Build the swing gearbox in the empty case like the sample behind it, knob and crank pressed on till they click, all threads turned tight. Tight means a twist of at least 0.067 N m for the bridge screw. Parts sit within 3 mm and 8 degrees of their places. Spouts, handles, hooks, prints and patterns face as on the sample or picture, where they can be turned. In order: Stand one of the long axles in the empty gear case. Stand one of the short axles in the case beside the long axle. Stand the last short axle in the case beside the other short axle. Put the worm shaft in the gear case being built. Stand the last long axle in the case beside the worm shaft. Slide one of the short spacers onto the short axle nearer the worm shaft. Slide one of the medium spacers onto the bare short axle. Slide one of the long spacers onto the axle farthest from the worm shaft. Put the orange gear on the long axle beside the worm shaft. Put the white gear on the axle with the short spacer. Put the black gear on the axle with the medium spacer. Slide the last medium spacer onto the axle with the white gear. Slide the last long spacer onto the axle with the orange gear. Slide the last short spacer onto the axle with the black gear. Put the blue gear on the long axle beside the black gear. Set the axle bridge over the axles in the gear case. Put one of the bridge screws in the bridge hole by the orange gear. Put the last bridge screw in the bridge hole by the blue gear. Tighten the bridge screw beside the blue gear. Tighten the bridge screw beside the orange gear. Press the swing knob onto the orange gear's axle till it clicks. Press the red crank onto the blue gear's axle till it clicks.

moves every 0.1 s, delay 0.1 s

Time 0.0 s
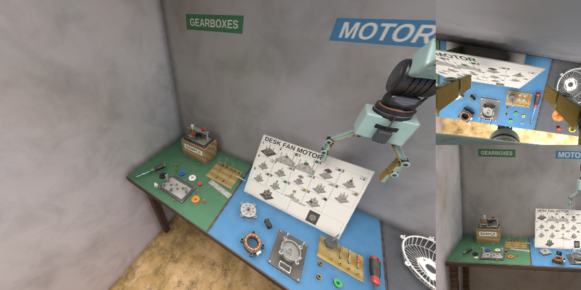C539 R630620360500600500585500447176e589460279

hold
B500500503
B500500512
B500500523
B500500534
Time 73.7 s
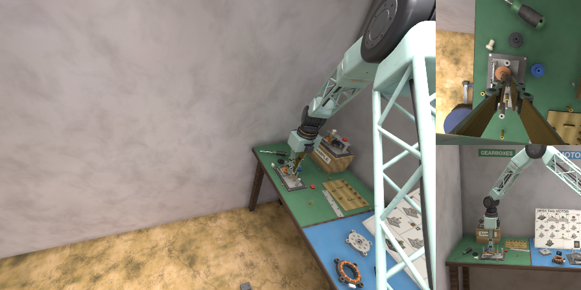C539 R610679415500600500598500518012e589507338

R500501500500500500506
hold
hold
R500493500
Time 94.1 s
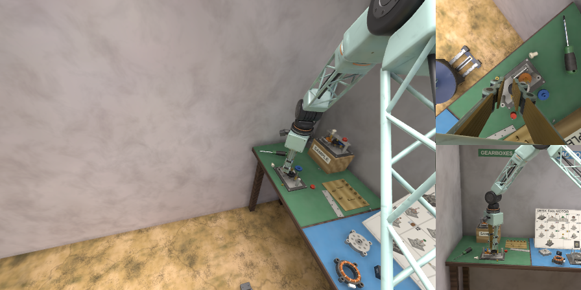C539 R596668406501600501551499586022e580495330

R489525481499464501500
R492528486499466501500
R495527491499470500500
R497520496499479500500
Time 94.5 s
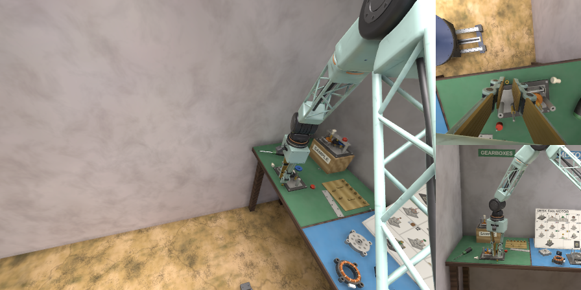C539 R592679398500600501500499600022e579497331

R499509499499491500500
hold
hold
hold
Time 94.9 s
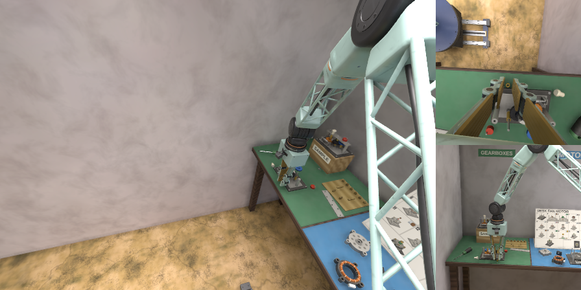C539 R591683397500600500486500599022e579500334

R500507500500500501500
R500513500
R500515500
R499510500
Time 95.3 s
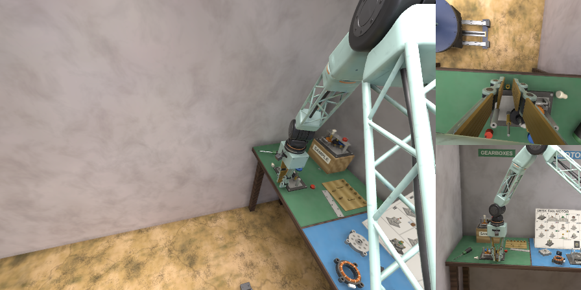C539 R591687397500600499486500599022e579502335

R500506500
hold
hold
R500500500500500500478
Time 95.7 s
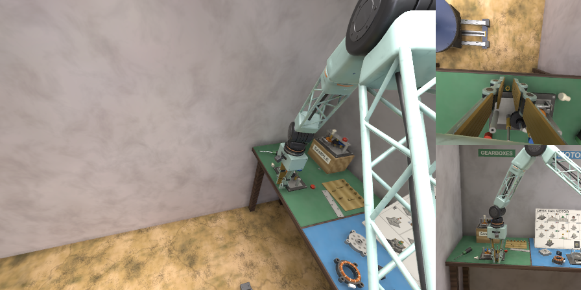C539 R591689398500600500486500599022e580504337

hold
hold
hold
hold
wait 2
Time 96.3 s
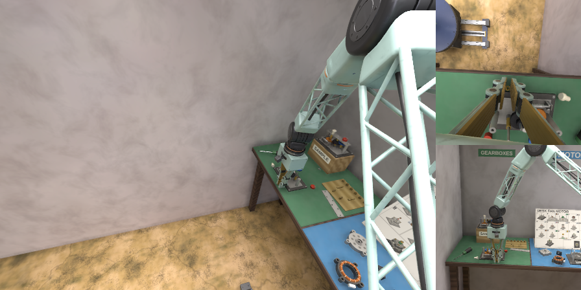C539 R591689397500600500486500599010e580504337

hold
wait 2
R501486501
R503471502
R506459504
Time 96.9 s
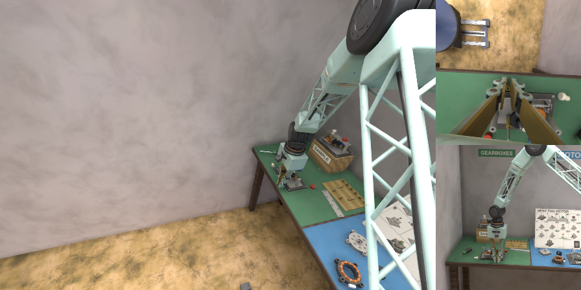C539 R591687397500600500486500599010e580502336

R511457510500499500500
R519461515
R524472519
R523494519
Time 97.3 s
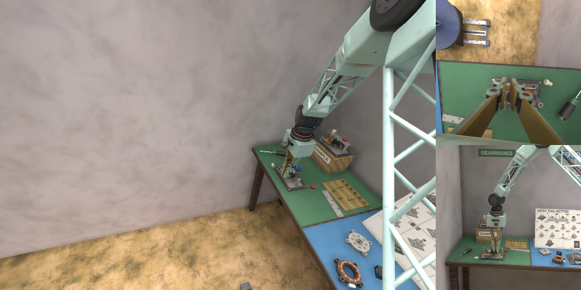C539 R597669402500600501485499599010e581493328

R518512515
R511519509
R503514503
R499506499
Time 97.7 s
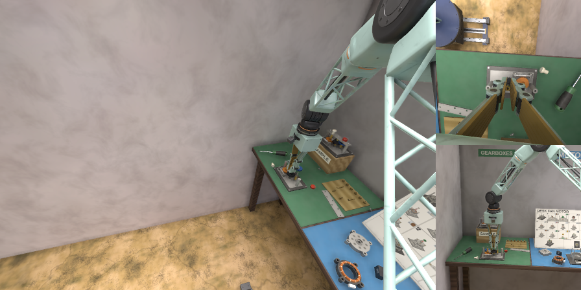C539 R604670408499600499486501599010e585499331

hold
R500500500
hold
hold
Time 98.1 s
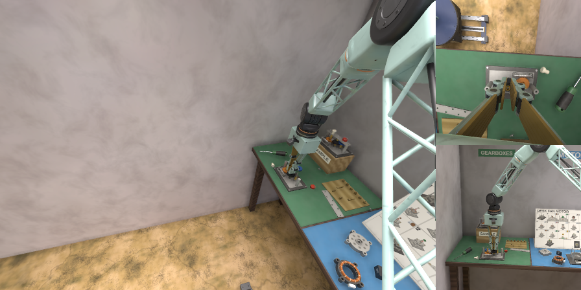C539 R604672408500600500485500599010e585499332

hold
R500506499
R500510499
R500508500
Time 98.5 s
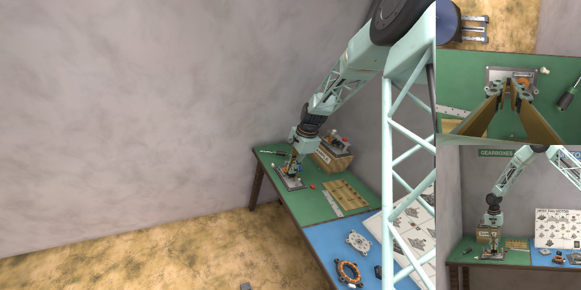C539 R604673408500600500485500599010e586499332

hold
hold
hold
R500500500
hold
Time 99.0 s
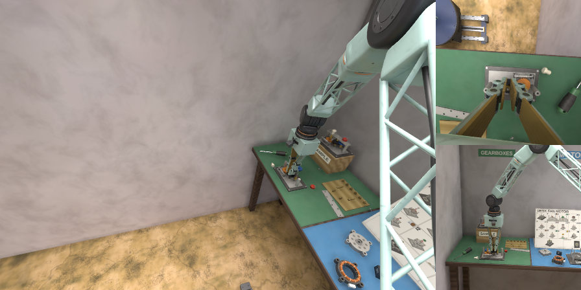C539 R604674408500600500485500599010e586500333

hold
hold
R500500500500500500510
R500500500500500500506
hold
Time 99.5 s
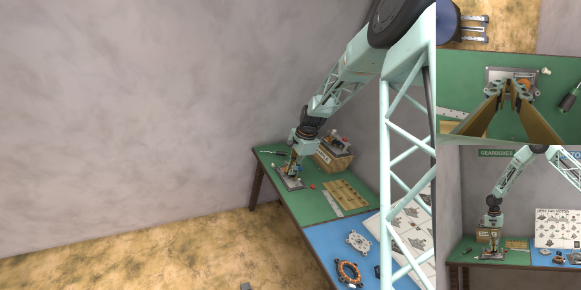C539 R604674408500600500485500599011e586500333

hold
R501495501
R503482503
R508474507500503500511
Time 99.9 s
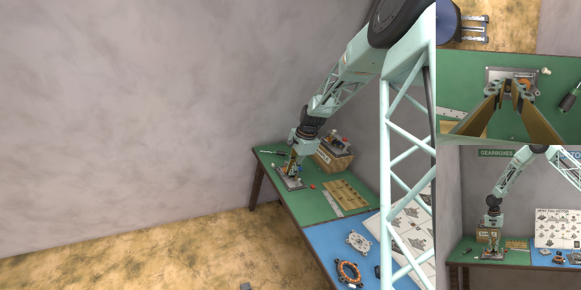C539 R604674408500600500485500599016e586500333

R516479514500513500500
R523492520499523500500
R526503522499530500500
R526511522500533500500
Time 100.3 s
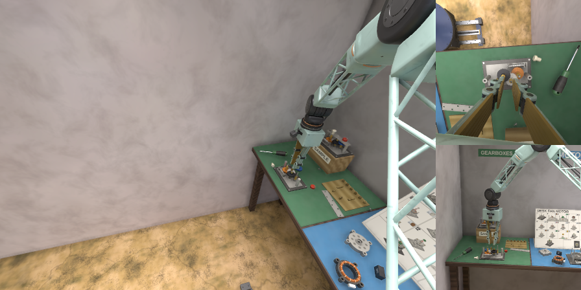C539 R611665414500600500504500600027e588499331

R525516522501534500500
R523519521501534499500
R522521519501534499500
R519523517501533499500
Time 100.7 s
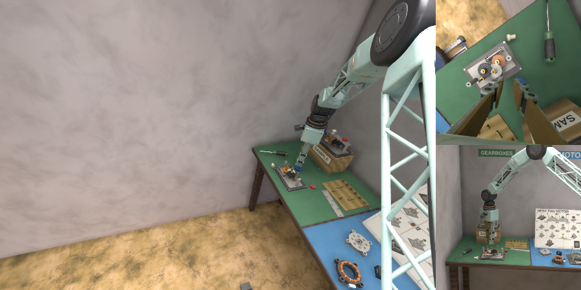C539 R621671423499600499553502585027e595510338

R515523513501529499500
R509520508501522498500
R505510503502511498500
R501503500
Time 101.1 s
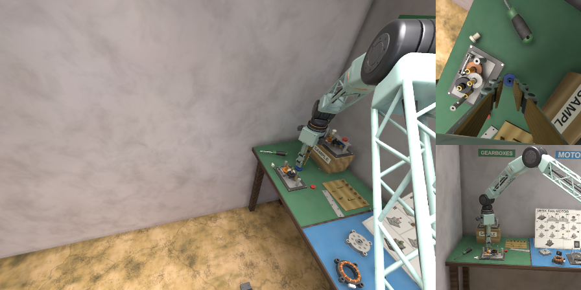C539 R628680429499600498584502555027e600521344

R500499500
hold
hold
R500507500
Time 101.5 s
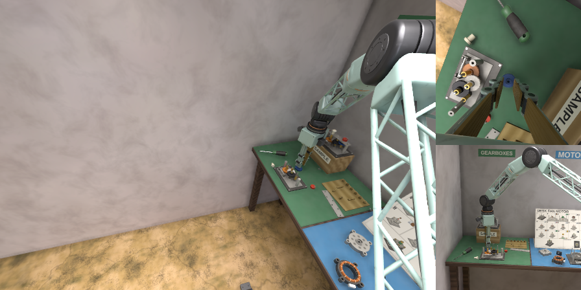C539 R628681429500600500585500553027e599520343

R500514500
R500516500
R500511500
R500505500
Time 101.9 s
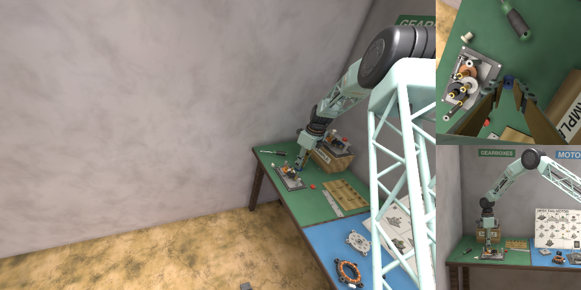C539 R628685429500600500585500553027e600523345

R500502500
hold
R500500500500500500482
hold
hold
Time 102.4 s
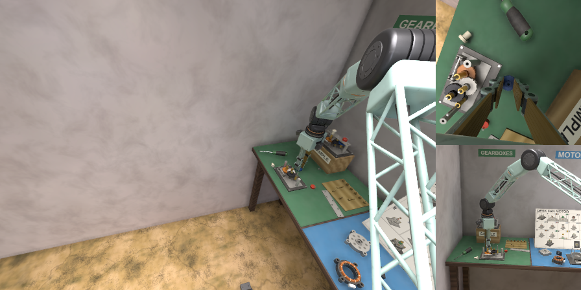C539 R628687429500600500585500553027e600524345

hold
hold
hold
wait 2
R499486498
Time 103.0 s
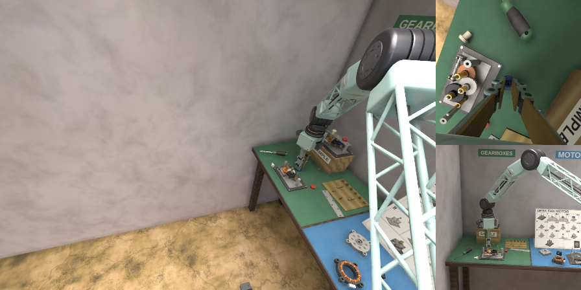C539 R628687429500600500585500553016e600524345

R497472495
R492461488
R487461480499501501500
R483463472
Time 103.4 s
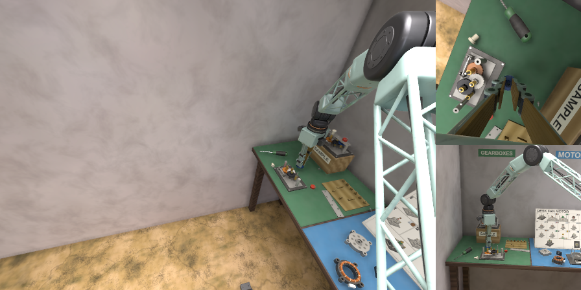C539 R627677426501600501585499553016e598515340

R480468466
R476478462498501501500
R476486462
R482500472
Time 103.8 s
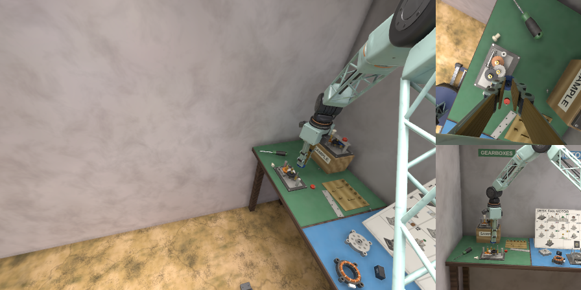C539 R618663412500600502586499551016e592497329

R489512483
R495517492
R499513498
R500507500
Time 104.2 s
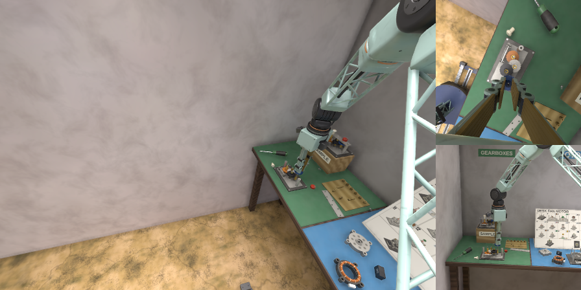C539 R612666403500600500586500551016e590494326

hold
hold
hold
hold
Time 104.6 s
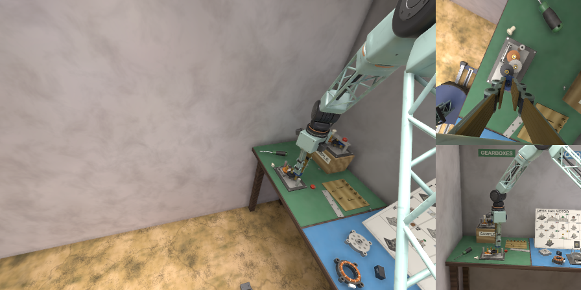C539 R612667403500600500586500551016e590495328

R500508500
R500516500
R501518500
R500512500
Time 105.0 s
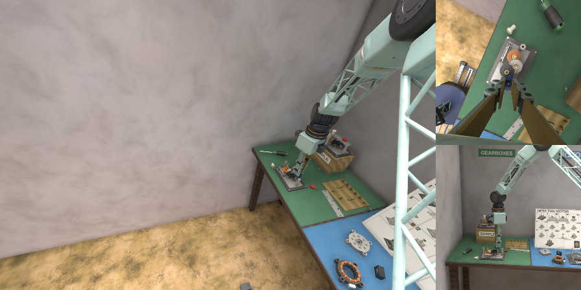C539 R612671403499600500586501551016e590498329

hold
R500502500
hold
hold
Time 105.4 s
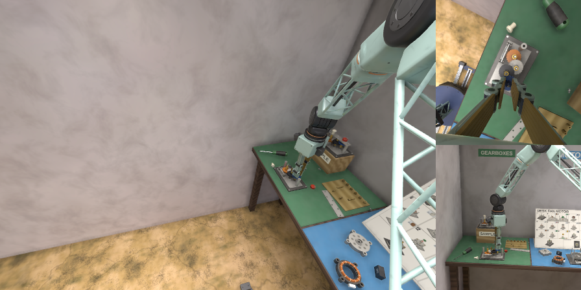C539 R612674404500600500586500551016e591499331

R500500500
hold
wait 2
R500500500500500500510
R500500500500500500506
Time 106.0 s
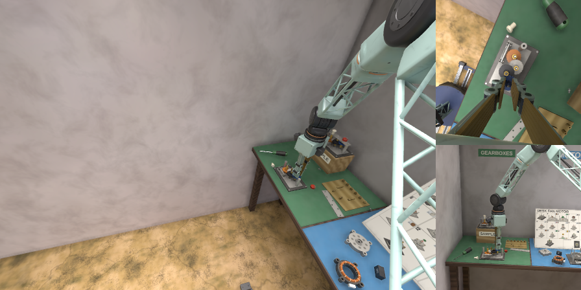C539 R612674404500600500586500551016e591499331

hold
hold
R501496499500501500500
R502485497500502500500
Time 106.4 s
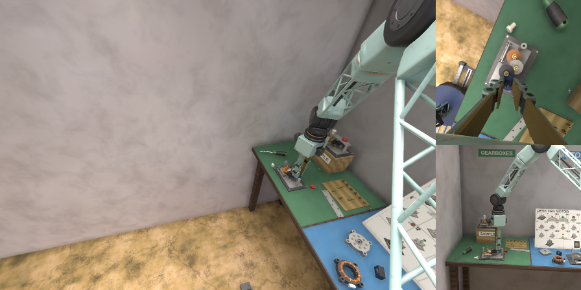C539 R612674403500600500586500551022e591499331

R508477490500504500514
R519480478500507500500
R529490468500510500500
R533499463499511500500
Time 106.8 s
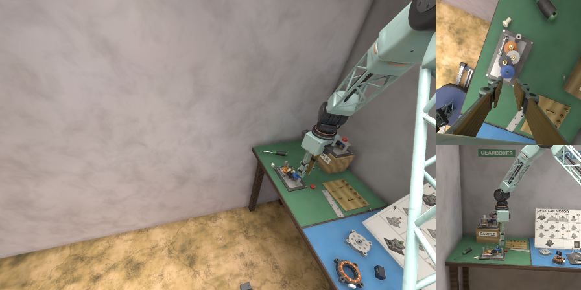C539 R618666397500600501590500544036e592493324

R533504462499511500500
R533508462499511500500
R532510463499511500500
R532514464499511499500
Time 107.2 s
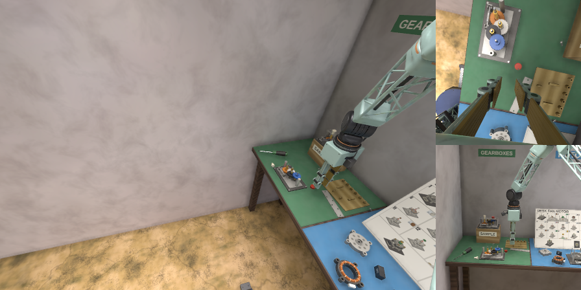C539 R633668380499600501596500527036e603489316

R531518464498510499500
R529521466498510499500
R525523471499510499500
R517524480499508499500
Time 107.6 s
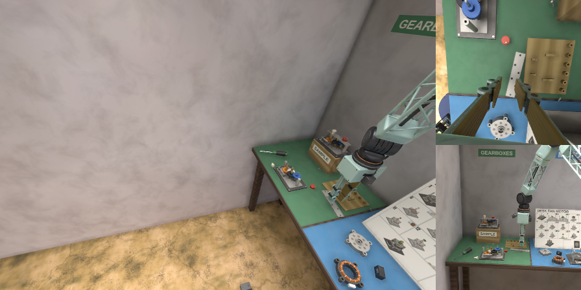C539 R646677364499600501599501512036e614490312

R509520489499505499500
R503510497499503499500
hold
hold
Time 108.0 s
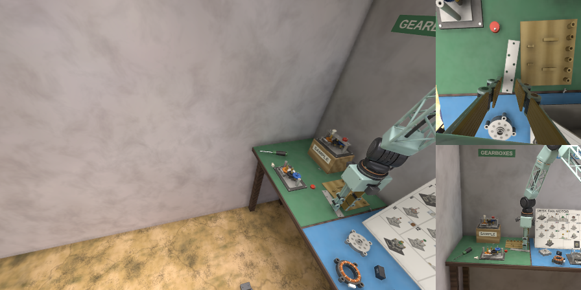C539 R650683360499600500600501504036e620495313

hold
R500507500
R500514501
R500516501
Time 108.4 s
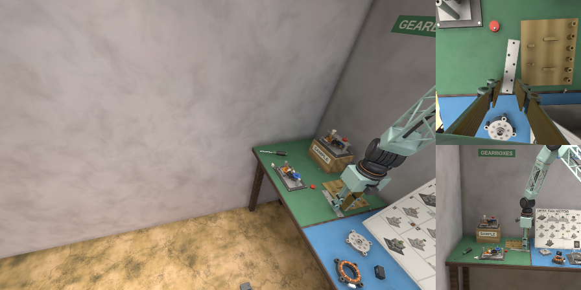C539 R650685360500600500600500504036e620495314

R500510500
R500505500
hold
R500502500500500500481
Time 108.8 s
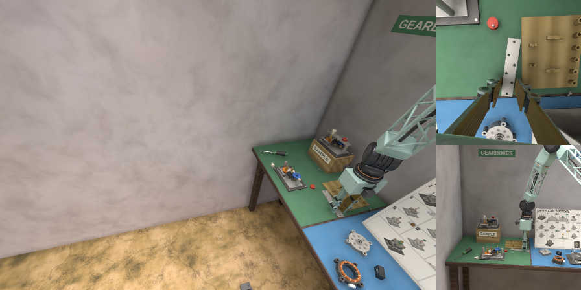C539 R650689360500600500600500504036e622499316

hold
hold
hold
hold
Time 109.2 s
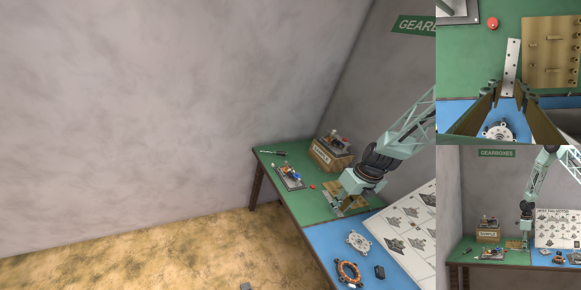C539 R650689360500600500600500504030e622499316

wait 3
R496489504500499500500
R492476509500498500500
R483468517500497500500
R476469526500496500500
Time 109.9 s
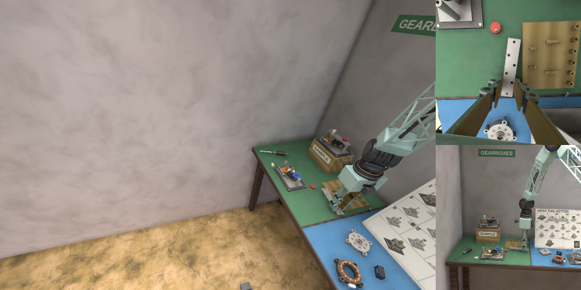C539 R648684362500600500600500506030e619495314

R470473531499496500500
R469476532499496501500
R469480534500496501500
R467481534501497501500
